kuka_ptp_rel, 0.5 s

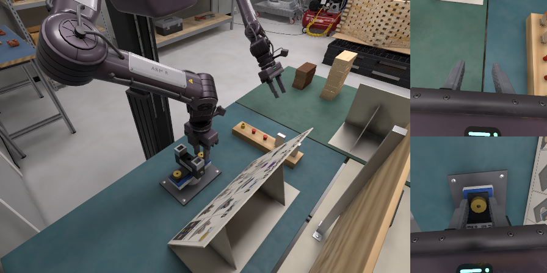R joints 51 49 -98 101 -55 -31 -124, 329 -203 885, 0 -1 -100, 98 -21 0, 34. L joints 3 59 -51 106 -1 -33 -117, 454 239 936, 63 -14 -77, -20 -98 1, 46. Torso joints 946. Base. Camera 620 -633 1455, -39 61 -68, 85 53 -2

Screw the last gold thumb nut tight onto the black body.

R: PTP_REL {A1 -0.14, A2 -0.03, A3 0.17, A4 -0.12, A5 -0.07, A6 0.02, A7 0.61}
R: GRIP(0.0)
